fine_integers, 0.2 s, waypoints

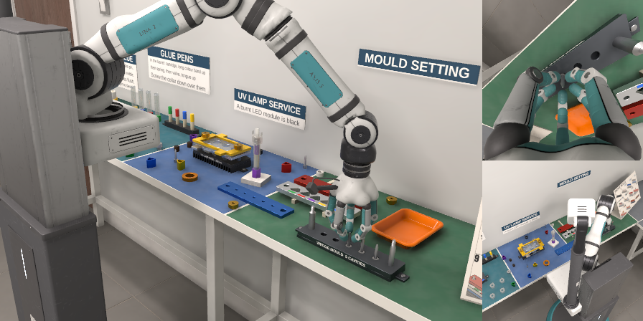R 403 -506 57, 0 0 -100, 100 0 0, 24, tips 0 -20 146, 19 -6 146, 12 16 147, -12 17 146, -19 -7 147. Base. Camera -470 -1050 633, 64 67 -37, 72 -69 1
40347,-50581,5652,-22162,-22265,-68,2444,0,-2013,14646,1917,-580,14642,1179,1618,14654,-1208,1658,14647,-1926,-652,14670,0,0,0

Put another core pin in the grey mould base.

40375,-49741,8310,-22171,-22273,-49,2467,0,-1971,14654,1929,-592,14640,1161,1647,14700,-1200,1667,14653,-1982,-667,14637,0,-1,1
